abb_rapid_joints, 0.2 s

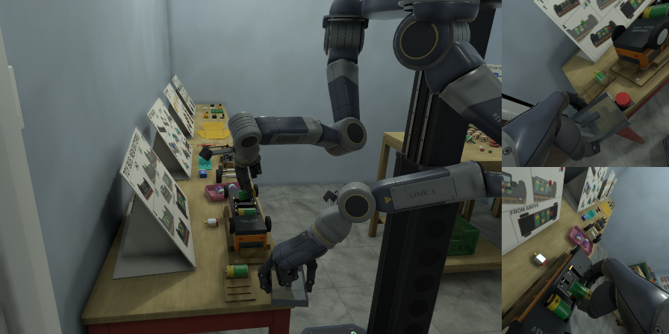R joints -72 36 56 73 -64 -114 92, 372 -68 130, -24 -2 -97, 7 -100 0, 21, tips 14 28 124, 24 64 125, 6 63 125, -10 43 56, -22 42 51. L joints -55 -44 35 107 14 -35 17, 324 243 46, 0 0 -100, -98 18 0, 68, tips 15 -6 124, 24 -89 125, 7 -89 126, -10 -43 56, -22 -42 51. Torso joints 720. Base. Camera 495 844 530, -13 -93 -34, -99 13 2
T_ROB_R: MoveAbsJ [-72.4,36.0,55.6,73.5,-64.4,-114.5,91.5], vmax, fine, tool0;
T_ROB_R: g_MoveTo 20.8;
T_ROB_R: Set_thumb [14.5,28.0,124.4];
T_ROB_R: Set_index [23.8,63.9,124.9];
T_ROB_R: Set_middle [6.1,63.5,125.4];
T_ROB_R: Set_ring [-10.2,42.6,56.2];
T_ROB_R: Set_little [-22.1,42.1,51.2];
T_ROB_L: MoveAbsJ [-55.3,-43.9,34.6,107.4,13.9,-34.8,16.9], vmax, fine, tool0;
T_ROB_L: g_MoveTo 67.7;
T_ROB_L: Set_thumb [15.4,-6.0,124.1];
T_ROB_L: Set_index [23.5,-88.7,125.4];
T_ROB_L: Set_middle [7.0,-88.6,125.7];
T_ROB_L: Set_ring [-10.3,-42.6,56.1];
T_ROB_L: Set_little [-22.2,-42.1,51.0];
Set_torso [720.0];
Set_base [0.0,0.0,0.0];

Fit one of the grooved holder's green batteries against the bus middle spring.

T_ROB_R: MoveAbsJ [-72.0,38.3,61.2,70.5,-67.4,-112.3,93.8], vmax, fine, tool0;
T_ROB_R: g_MoveTo 5.9;
T_ROB_R: Set_thumb [15.2,44.9,119.5];
T_ROB_R: Set_index [22.7,56.4,122.6];
T_ROB_R: Set_middle [5.7,54.9,122.2];
T_ROB_R: Set_ring [-10.5,42.1,55.7];
T_ROB_R: Set_little [-21.7,42.2,51.2];
T_ROB_L: MoveAbsJ [-55.2,-44.0,34.5,107.6,13.9,-34.8,17.0], vmax, fine, tool0;
T_ROB_L: g_MoveTo 52.7;
T_ROB_L: Set_thumb [19.3,-54.1,111.1];
T_ROB_L: Set_index [21.5,-62.8,122.5];
T_ROB_L: Set_middle [6.5,-63.7,119.8];
T_ROB_L: Set_ring [-10.7,-42.1,56.0];
T_ROB_L: Set_little [-21.8,-42.1,50.9];
Set_base [0.0,0.1,0.0];
